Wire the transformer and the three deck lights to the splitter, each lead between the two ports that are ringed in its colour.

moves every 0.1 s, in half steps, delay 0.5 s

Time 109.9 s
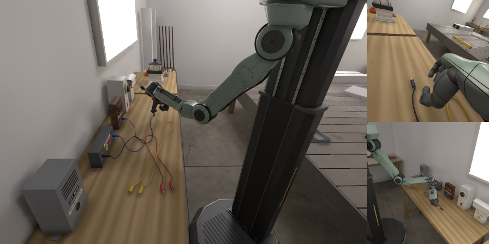C529 R459645548474594522566500575018t522530629i523582630m508553589r486549580e526599459

R464538529502502499500
R466540528502502499500
R475538520500502500500
R490534510
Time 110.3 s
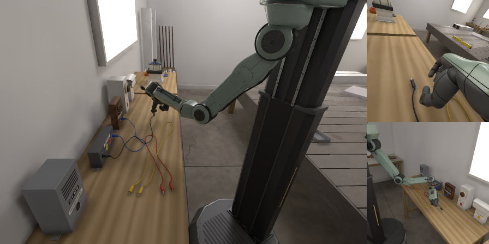C529 R459645548474594522566500575018t522530629i523582630m508553589r486549580e525598460

R498528501
R500514500
hold
hold
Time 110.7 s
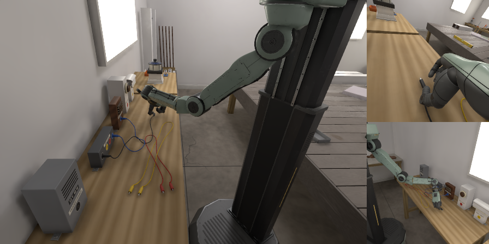C529 R451654554475594523567499574018t522530629i523582630m508553589r486549580e516588466

hold
hold
hold
hold
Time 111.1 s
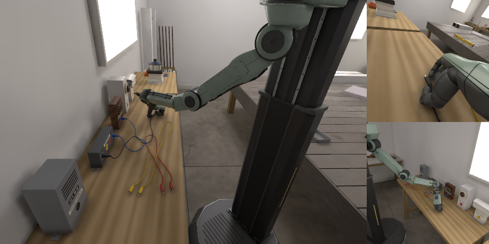C529 R450658555475594523568500574018t522531628i523582630m508553589r486549580e515587467

hold
hold
hold
Rt500502500i500498500
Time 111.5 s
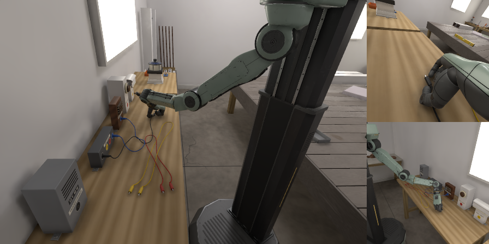C529 R450658555475594523568500574018t522531628i523582630m508553589r486549580e515587467

Rt500505500i500495500
hold
Ri501495500
Ri501495500
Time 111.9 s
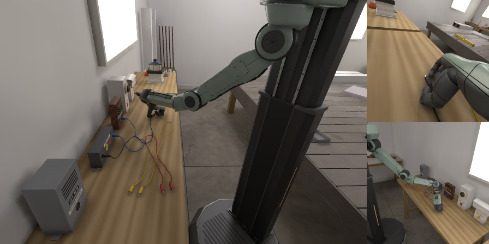C529 R450658555475594523568500574018t522531628i523582630m508553589r486549580e515587467

Ri501495500
Rt500502500i501495500
Rt500503500i500495500
Rt500499500i500495500
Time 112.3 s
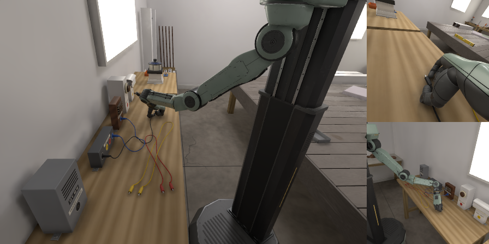C529 R450658555475594523568500574012t522534628i523578630m508553589r486549580e515587467

Rt500501500i500499499
Rt500504499i501497498m500500498r500500497
Rt500508497i501495496m500500496r500500496
Ri501494497
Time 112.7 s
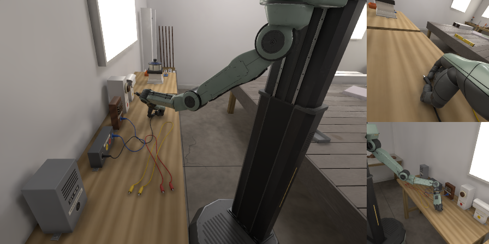C529 R450658555475594523568500574007t523536628i524572631m508553589r486549580e515587467

Rt501507498i501493498m500500496r500500497
R500500500t501504499i501495499m500500496r500500497
Rt500502500i500498500r500500497
Rt500501500i500499500m500500496r500501497
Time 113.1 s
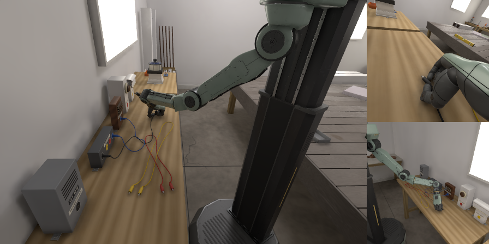C529 R450658555475594523568500574004t523538628i525570630m508553588r486549578e515587467

Rm500500496r500501497
Rr500501497
Rt501503499i500498499m500500497r500501497
Rt501504499i501497499m500501497r500501497
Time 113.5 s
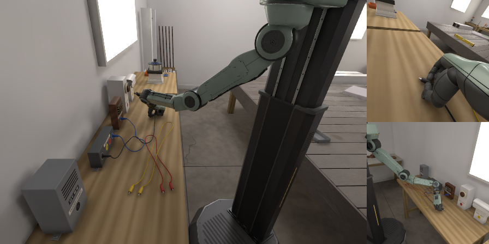C529 R451658555475594523568500574000t522541627i525567629m508553583r486549574e515587467

Rt501505498i501496498
Rt501505498i501495498r500501498
Rt501506498i501494497
hold
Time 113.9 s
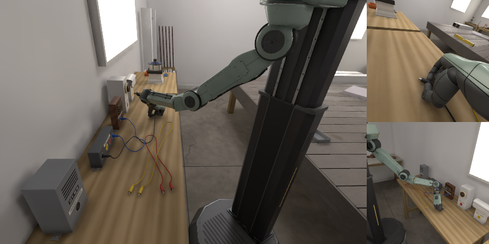C529 R450658555475594523568500574001t522540627i525567629m508553579r486550570e515587467

Rt501508498i501493497
hold
hold
R500498500
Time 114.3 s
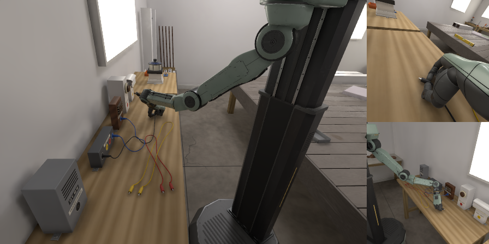C529 R450658555475594523568500574000t522541627i525567629m508554576r486551567e515587467

R500486500
R499470496t501505498i501493497
R498452479500498500500t501503499i500496498m500500499
R498444458500496500500t501502500i500497499
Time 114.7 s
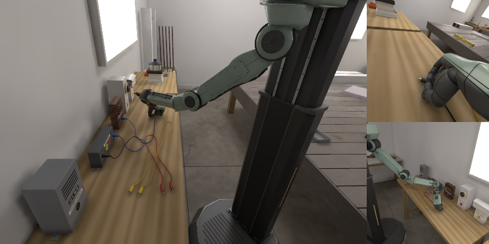C529 R450658555475594523568500574000t522542627i525567630m508554576r486551567e515587467

R495448436500492500500t502503499i501496498
R493458415500490500500t501505498i501495497
R492472404500488500500t501506497i501494497m500500501
R493482398500488500500t501507497i501493497
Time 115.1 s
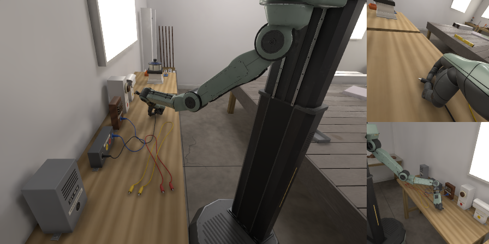C529 R450652553475594523567500574000t522542628i525567630m508554576r486551567e517590465

R492490396500488500500t501508497i501492496
R492494396500486500500
R492498396499486498500t502509497i502491496
R493500394499488498500
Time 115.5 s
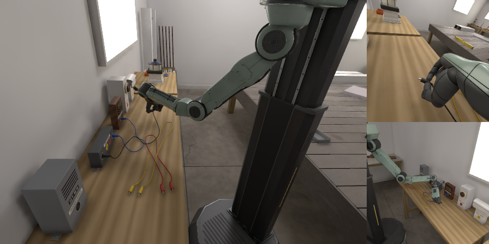C529 R449643539473594522563500578000t523541628i525567630m508554575r486551567e522599454

R493502394500488500500
R491502395500486500500
R491502395497486499500
R492502396497488499500
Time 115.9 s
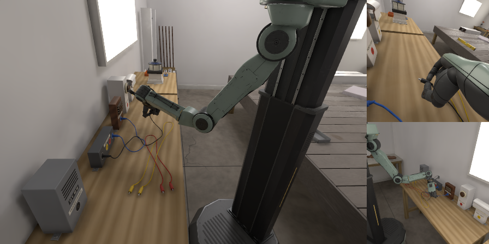C529 R447641516471594519555499584000t522542628i525566630m508554576r486551567e529605443

R492502396499488498500
R491502395500486500500
R491500395498486501500
R491500395497488499500
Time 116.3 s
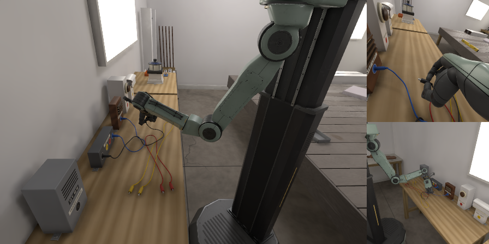C529 R445641493470594517546499589000t523542629i525566631m508554576r486551567e534609433

R492502396499488498500
R492502396500486500500
R492500396498486501500
R492500396497488499500
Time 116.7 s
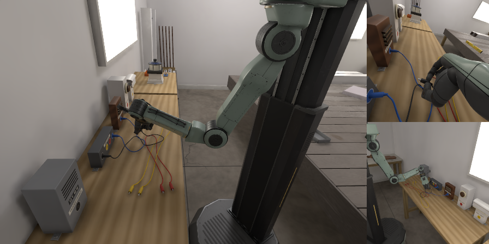C529 R443641470468594514537499593000t523542629i525566631m508554576r486551567e537611426

R492500396499488498500
R490500396499486498500
R491500395497486499500t502507497i501492495m500500499
R492500396498488501500t502508496
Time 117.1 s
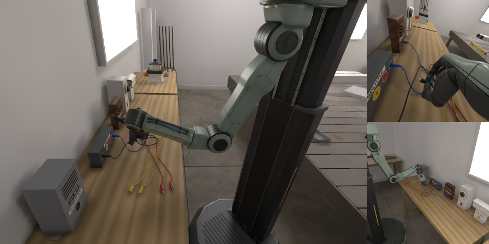C529 R441641446467594511528499596000t523542629i525566631m508554576r486551567e538611419

R492502396500486500500t502507497
R492502404497488499500i501493496
R496500440497492499500
Rt502508496i501492495
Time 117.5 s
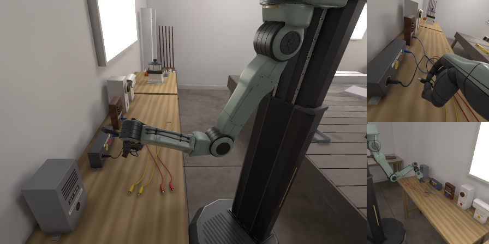C529 R439641420467594507518499598000t523542629i525566631m508554576r486551567e536610411

Rt502507497
Rt502505498i501495497
Rt501504499i501496498m500500501
Rr500500501
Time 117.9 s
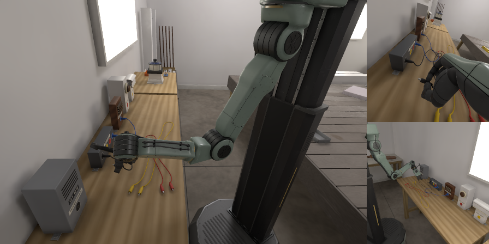C529 R437642401466594504510499599000t523542629i525566631m508554575r486551567e533607404

hold
R499500496m500500501
R497500461500496500500
R493502418500490500500
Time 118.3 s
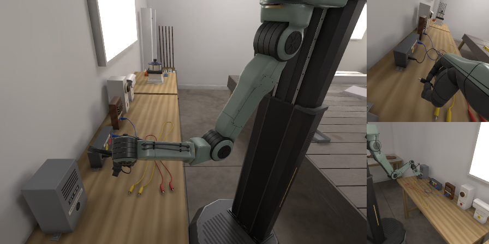C529 R437641401466594504510500600000t523541629i525566631m508554575r486551567e533607404

R492508396500488500500
R494512395500488500500
R494518402500488500500t501505498i500495497
R494522410497488499500t501506497i501494496m500500499
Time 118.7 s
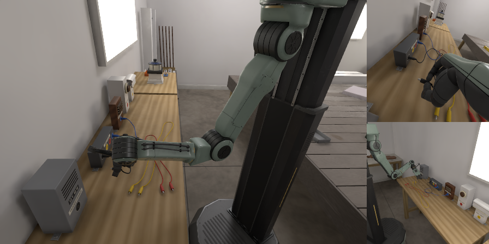C529 R437642400466594503509500600000t523541629i525566631m508554576r486551568e533607403

R495522426497490499500t501507497i501493496
R496520445498492501500t502508496r500500499
R497512471t502509496i502492495
Ri502491495
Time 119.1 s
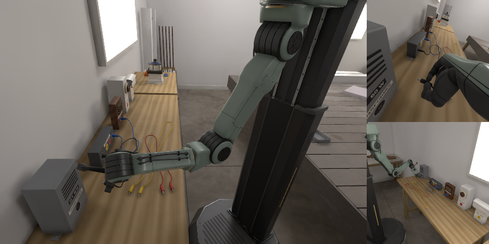C529 R435644378466594501501499600000t523541629i525566631m508554577r486551568e529602393

Rt501508497i501493496
Rt501505498i501495497
R500500500t501504498i501496497
Rr500500501
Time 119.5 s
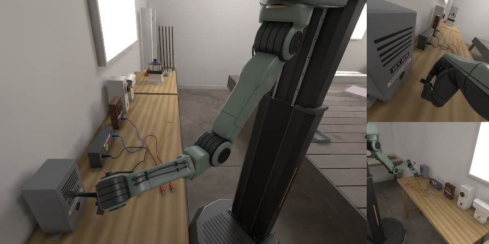C529 R434649363466594499494499600000t523541629i525566631m508554576r486551568e527598386

Rm500500501
hold
hold
hold
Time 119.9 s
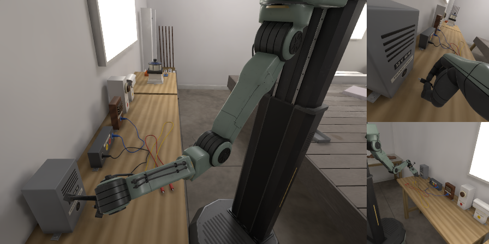C529 R434648363466594498494500600000t523541629i525566631m508554576r486551567e527598387

R477498499501496494500
R453498498500496490500
R447498497499498491500
R459500497499498496500t501505498i501494497
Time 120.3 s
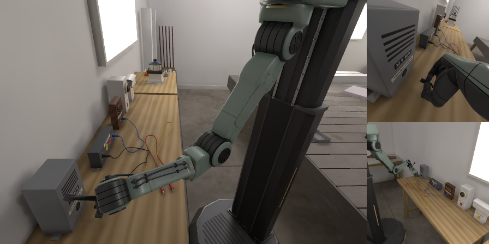C529 R434649363466594498494500600000t524541629i525567631m508554577r486551568e527598387

R474498498t501506498m500500499
R486496497t501507497i501493496r500500499
R492498498t501506497
R493500500t500504499i500496498
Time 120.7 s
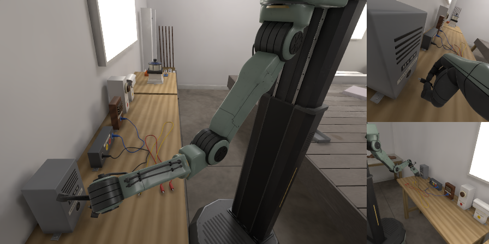C529 R428648362470595498492500600000t524541629i525567631m508554577r486551568e519592384

R493500500t501505498i501495497
R492500498t501506498i501494497
Rt502507497i501493496
Rt502508497i501492496
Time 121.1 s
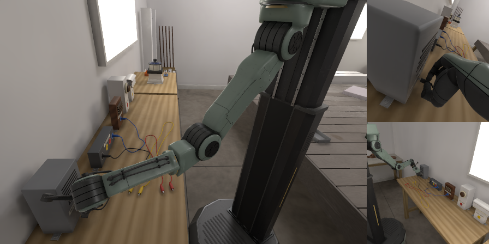C529 R423648362471596498491500600000t523541629i525567631m508554576r486551568e516589383

Rt502509496i502491495
hold
hold
hold
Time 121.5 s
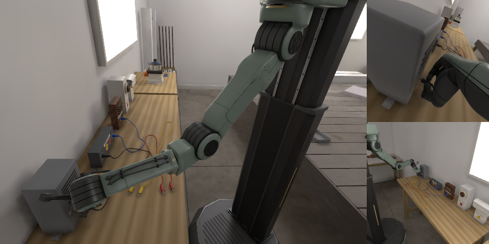C529 R422648362471596497491500600000t523541629i525567631m508554576r486551567e515588382

hold
hold
hold
hold
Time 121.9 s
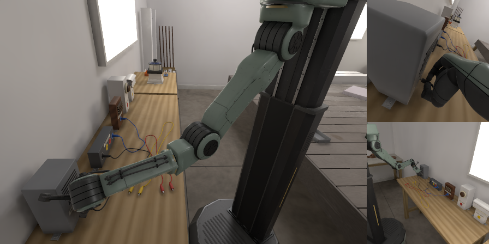C529 R422648362471596497491500600000t523542629i525567631m508554576r486551567e515588382

hold
hold
hold
Rt502512494i502488493m500500501r500500501
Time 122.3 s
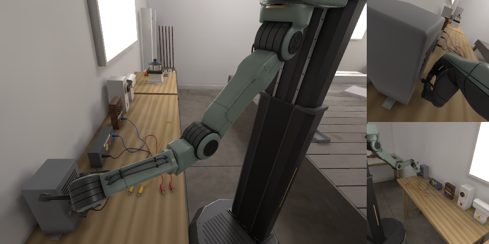C529 R422648362471596497491500600000t523542629i525567631m508554576r486551567e515588382

Rt503520489i504481487m500500502r500500502
R496500498t505527483i506475481m500500501r500500501
R492500496t505528483
R489500495i506474481m500500499r500500499
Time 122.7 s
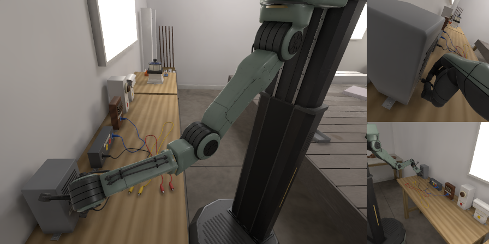C529 R422648362471596497491500600000t523542629i525567631m508554576r486551567e515588382

R487498495
R486498493m500500499
R483498492
R480498492
